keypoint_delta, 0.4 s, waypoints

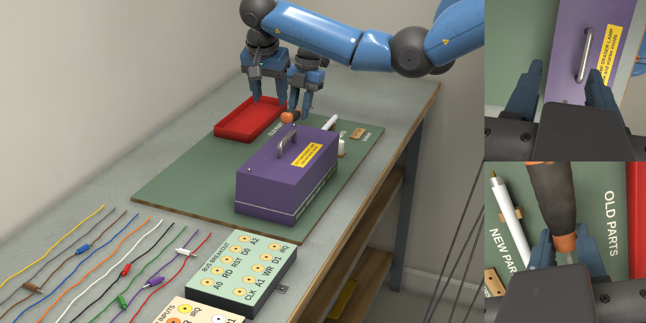R 169 792 1873, -12 99 -11, -89 -6 45, 26. L 76 623 1564, 16 94 30, 91 -2 -41, 50. Base. Camera 873, 1 45 89, 100 -2 0

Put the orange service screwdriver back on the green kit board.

R486545498507501539552506514 L485552457438519420514505491 B500500500
